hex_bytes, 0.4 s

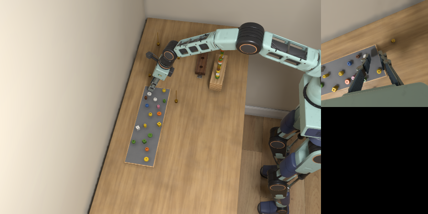R -86 1422 1101, -34 94 9, 28 1 96, 31. Base. Camera 1468, -3 83 56, 100 3 0

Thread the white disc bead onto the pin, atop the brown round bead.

8667AF71A800800800C71800800800
